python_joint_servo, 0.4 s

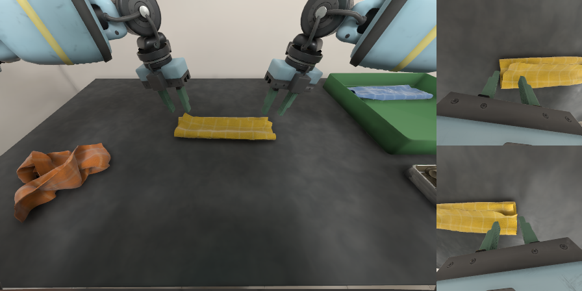R joints 147 33 -99 83 -68 86 42, 600 -157 66, 0 18 -98, 13 -97 -18, 41. L joints 148 26 -102 78 -65 83 37, 612 114 67, 0 -18 -98, -23 -96 18, 41. Torso joints 217. Base. Head 0 49. Camera 250 0 312, 66 0 -75, 0 -100 0
right.servo_j([2.565, 0.575, -1.720, 1.448, -1.185, 1.498, 0.728])
right.gripper.move(0.041)
left.servo_j([2.589, 0.449, -1.773, 1.357, -1.140, 1.453, 0.643])
left.gripper.move(0.041)
torso.move(0.217)
base.move(0.000, 0.000, 0.000)
head.move(0.001, 0.850)

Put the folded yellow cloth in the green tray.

right.servo_j([2.575, 0.603, -1.728, 1.503, -1.181, 1.477, 0.886])
right.gripper.move(0.044)
left.servo_j([2.604, 0.486, -1.784, 1.433, -1.131, 1.421, 0.839])
left.gripper.move(0.044)
head.move(0.001, 0.847)
